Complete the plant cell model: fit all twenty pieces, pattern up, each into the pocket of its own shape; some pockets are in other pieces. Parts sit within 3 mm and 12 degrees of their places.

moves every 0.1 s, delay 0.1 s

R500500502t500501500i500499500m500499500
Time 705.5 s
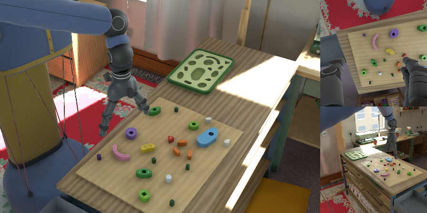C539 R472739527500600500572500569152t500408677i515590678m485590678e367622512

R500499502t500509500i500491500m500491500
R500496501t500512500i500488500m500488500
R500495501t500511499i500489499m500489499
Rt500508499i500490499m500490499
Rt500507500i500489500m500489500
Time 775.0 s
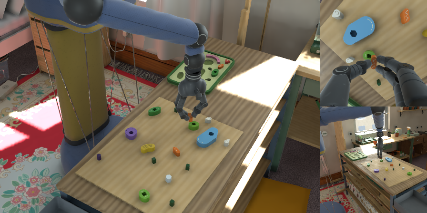C539 R534776584499600499403499475011t500483676i515517678m485516679e445642548

R503501569500481501500
R503500568500482501500
R503500568501482500500
R503500564501483500500e534494521
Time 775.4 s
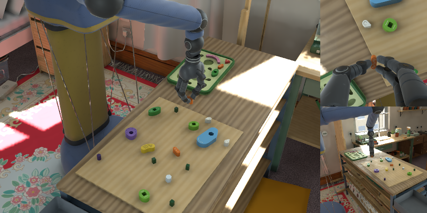C539 R535776613499600499414498449011t500483676i515517678m485516679e460641555

R503501561501484501500e536492524
R503501557501485501500
R502501550501486500500
R501502543500490500500
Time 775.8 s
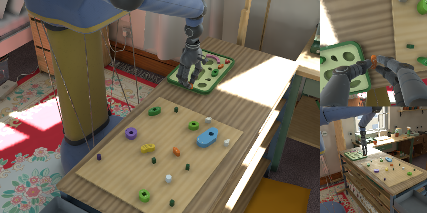C539 R536776639499600499429499430011t500483676i515517678m485516679e477640566

R501503538500493500500
R502505531501496500500
R501508524501498500500
R500510514
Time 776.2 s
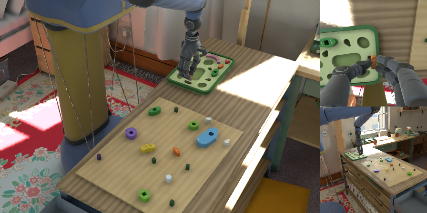C539 R536777655499600499437499422011t500483676i515517678m485516679e487642574

R500510506
R500507502
R500504501
hold
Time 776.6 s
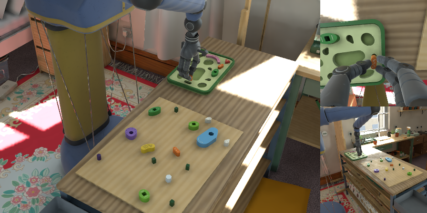C539 R536780658499600500438499422011t500483676i515517678m485516679e490645576

hold
Rt500508498m500492497
hold
hold
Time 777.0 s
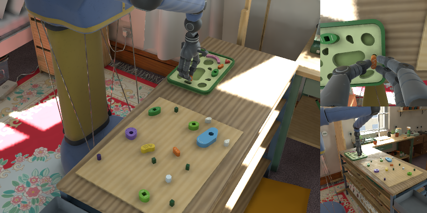C539 R536781658499600500438499422011t500483677i515517678m485516679e490645576

hold
hold
R499501501
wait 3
R500502501499499500500
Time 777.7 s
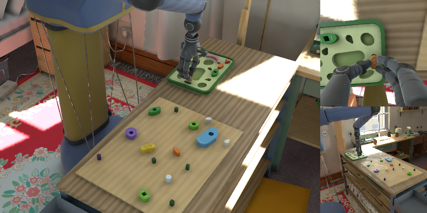C539 R536781658499600500438499422011t500483677i515517678m485516679e490645576

R500504502499498500500
R499506502500497500500
R499507501500497500500
R499506501499498499500
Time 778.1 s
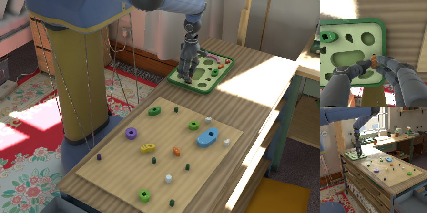C539 R536783658499600500440499420011t500483677i515517678m485516679e490646576

R499506502499498499500
R499506502
R500506501
R500506501
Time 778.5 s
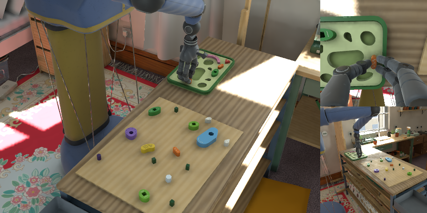C539 R535785658499600499442499418011t500483677i515517678m485516679e491648577

R500505501
hold
hold
R500501501
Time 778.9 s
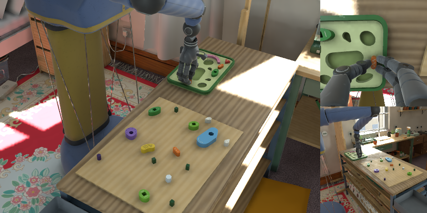C539 R535786658499600499442499418011t500483677i515517678m485516678e491649577

hold
Rt500504498i500497499m500496498
Rt500501500i500499500m500499500
Rt500498500i500502500m500502500
Rt500497500i500503500m500503500
Rt500496500i500504500m500504500
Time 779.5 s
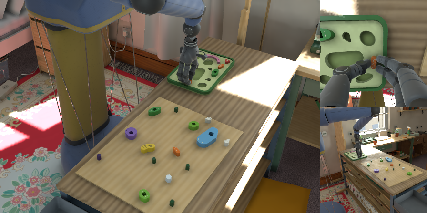C539 R535786658499600499442499418013t500482677i515518678m485517679e491649577

Rt500494500i500506500m500506500
Ri500503500
Rt500496499i500502500
Rt500499499
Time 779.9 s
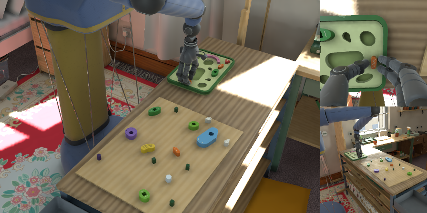C539 R535786658500600499442499418023t500476677i515522678m485522679e491649577

hold
Rt500501500i500502501
R500500501
R500495501e498488500
R500488501
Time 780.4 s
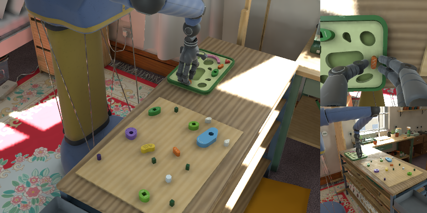C539 R535786658499600499442499418025t500476676i515523678m485523678e491649577

R501483496500504500500
R503482487500511500500i500500499
R506486479500519500500
R507492474500527500500
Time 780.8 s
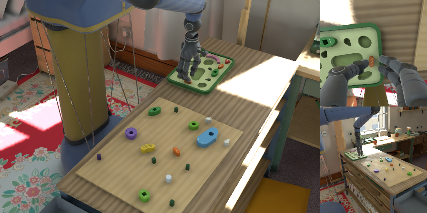C539 R536779654500600499434499425025t500476677i515523678m485523678e488644575

R507496472500533501500
R507498474500533501500e483499487
R507500474499533500500e484499488
R507500474499534500500e483501487
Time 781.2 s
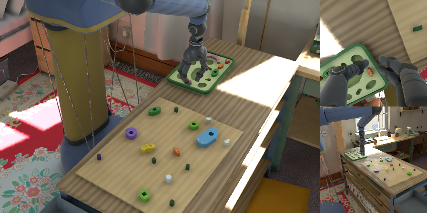C539 R540777642498600500407498463025t500476677i515523678m485523678e481645568

R507500474499534500500e483502487
R507501473499534500500
R507501473499534500500
R507500474499533499500
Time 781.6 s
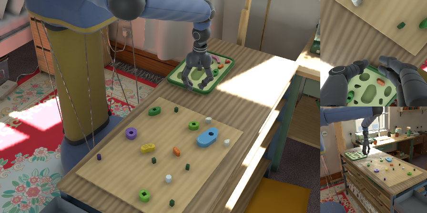C539 R543777630498600500401498513025t500476677i515523678m485523678e475647563

R507500473499533499500
R506501474500533500500e486502491
R507500474500533500500
R508500474499533500500
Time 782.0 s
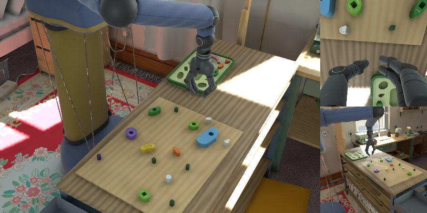C539 R546777618498600501419498559025t500476677i515523678m485523678e469651559

R507500473499534500500
R507500474499533499500e490492495
R506501474499533499500e494485498
R507500474499533500500e494493497
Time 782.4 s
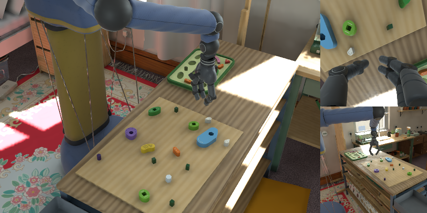C539 R550777607499600501457499590025t500476677i515523678m485523678e464652556

R507500473499534500500e493502496
R506501473499533499500e491505495
R507501474499528499500
R506502477500519499500
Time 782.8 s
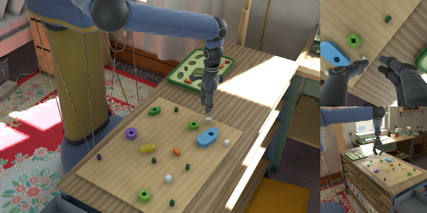C539 R553777595500600500506500600025t500476677i515523678m485523678e461653554

R505505483500511500500
R503507490499505500500
R502506496
R500503499
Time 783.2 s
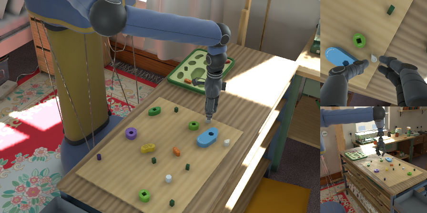C539 R555780588499600500520500598025t500476677i515523678m485523678e460656554

hold
hold
hold
R500506501500499500500
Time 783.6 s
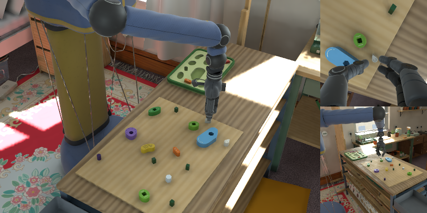C539 R555780587500600500520500598025t500476677i515523678m485523678e460656554

R499511502500497500500
R499514502500497500500
R499514501499498500500
R499511501499499500500
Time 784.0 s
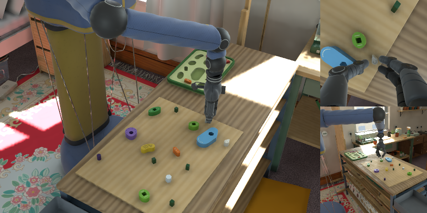C539 R555784588500600500517500599025t500476677i515523678m485523678e461658554

R500506502
R500502502
R500501501
R500501501
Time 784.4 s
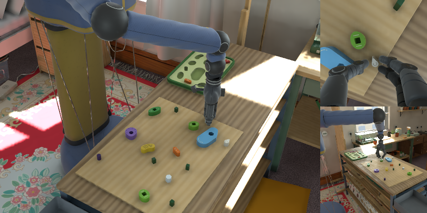C539 R555787588500600499516501599025t500476677i515523678m485523678e461660554

hold
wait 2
Rt500505500i500496500m500494499
hold
Rt500505500m500494500
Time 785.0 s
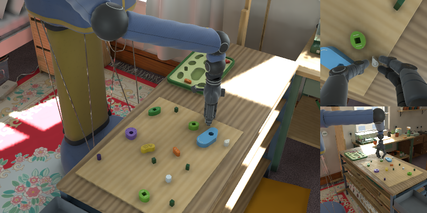C539 R555787588500600499516501599021t500478677i515522678m485521678e461660554

Rt500505500i500496500m500495500
Rt500505500i500496500m500496500
Rt500505500m500495500
Rt500505500i500496500m500495500
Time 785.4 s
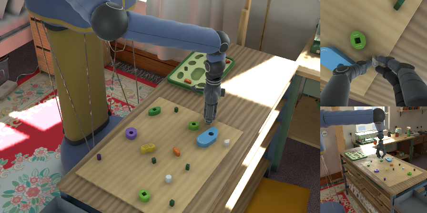C539 R555787588500600499516501599010t500484677i515517678m485515678e461660554

Rt500499500i500496501m500500499
Rt500501499i500501500m500498499
Rt500505498i500498499m500496498
Rt500508497i500497498m500495499
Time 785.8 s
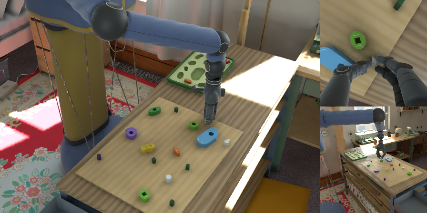C539 R555787588500600499516501599008t500484677i515516678m485514678e461660554

hold
Ri500496498
Rm500495498
hold
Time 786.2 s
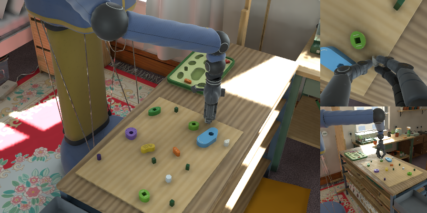C539 R555787588500600499516501599006t500486676i515516678m485513678e461660554

hold
R500492501
R500485503500499500500e499485500
R500480510500498500500
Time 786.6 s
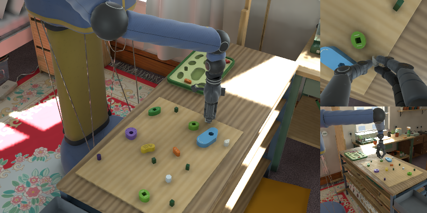C539 R555785587500600500516501599005t500486676i515516677m485513678e461659554

R501480519500495500500
R504484531500489500500
R506490541500482501500
R507496551500476501500
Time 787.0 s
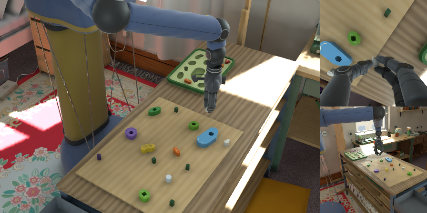C539 R556777597500600500504500600005t500486676i515516677m485513678e463654555

R507499557500472501500e529488519
R507500560500470500500e530487521
R507500564500467500500t500507497i500494498
R507499564500467501500m500494498
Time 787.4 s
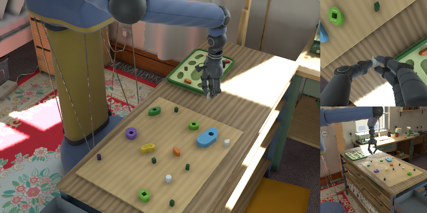C539 R558777621500600499463501593005t500486676i515516677m485513678e475650563

R508500565500467501500t500508497
R508501565501468500500e535490532
R508501564501468500500i500493498
R507500562501469500500
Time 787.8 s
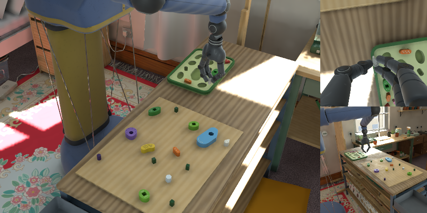C539 R561776648499600499423500564005t500487676i515516677m485513678e491648577

R506501558501470501500
R506500551500473500500
R506501547500476500500
R505502541501482500500e520493529
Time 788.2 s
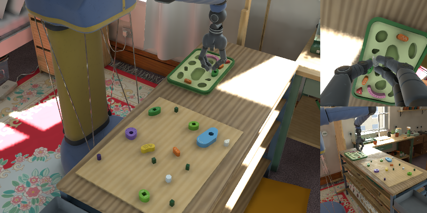C539 R563776672499600499404499526005t500487676i515515678m485513678e505646592

R504503536501486500500
R503505529501492500500
R502508522500496500500t500504498i500495498m500497499
R501510513
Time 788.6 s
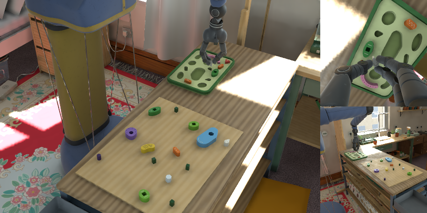C539 R565778686498600500400498509005t500487676i515515678m485513678e512646604

R500510506
R500507502
R500504501
hold
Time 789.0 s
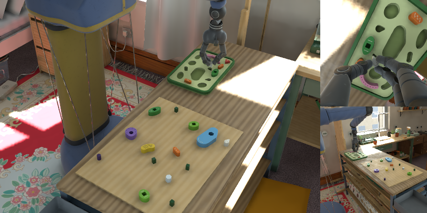C539 R565781688499600499400499508005t500486676i515515678m485513678e515649607

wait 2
R499502501
R499504500500502500500
R500506500500504500500
R501507500500505500500
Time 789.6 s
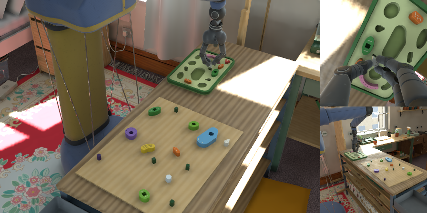C539 R565782688499600499400499509005t500486676i515515678m485513678e514649606

R500507501500505500500
R499506501500504500500
R499506501500503500500
R500506501
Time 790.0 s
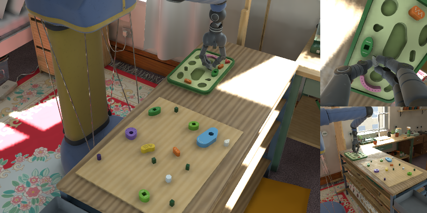C539 R565785688498600500401498516005t500486676i515515678m485513678e514652606

R500507501
R500507501
R500506501t500505499
R500501501t500504499i500494498m500496499
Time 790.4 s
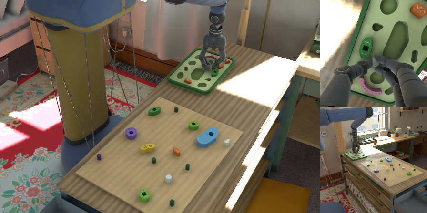C539 R565787687498600500401498517005t500487675i515516678m485513678e515654606

Rt500505499
hold
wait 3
R500497501
R500493501t500506498i500492497m500494498
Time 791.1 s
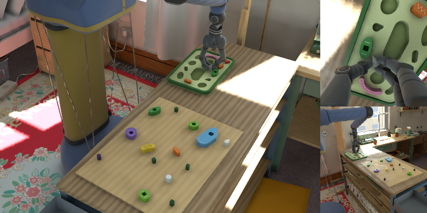C539 R565787687498600500401499517005t500487676i515516678m485513678e515654606

R500493501t500505498i500493497m500495498
Ri500494498m500497499
Rt500504498
Ri500495498
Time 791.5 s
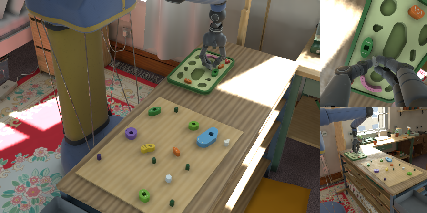C539 R565784687498600500401499517005t500487676i515515677m485513678e514652606

hold
hold
R499501501501500499500
R498502501502500498500
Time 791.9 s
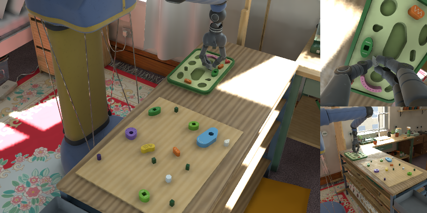C539 R565784687499600500401499517005t500486676i515515677m485513678e514652606

R498503501501500497500
R499505501
R500506501
R500507501
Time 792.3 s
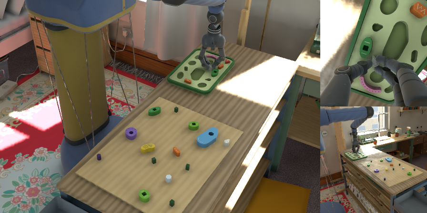C539 R565786687501600502401501517005t500486676i515515677m485513678e513654603

hold
R500502501
R500501501
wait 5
R500496501
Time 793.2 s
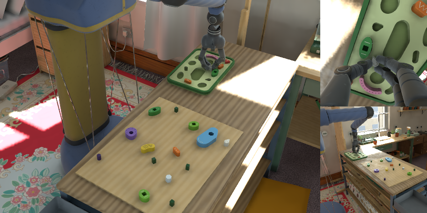C539 R565787687501600502401501517005t500486676i515515677m485513678e513655603

R500492501
R500493501
hold
hold
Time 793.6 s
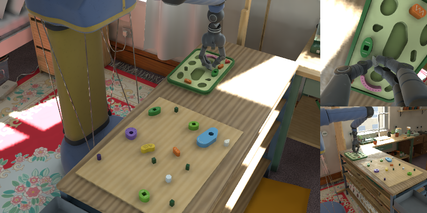C539 R565784687502600502401501517005t500486676i515515677m485513678e513653603

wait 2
R500501502500499501500
R500502504499498503500
R500504504499499503500
R500506503
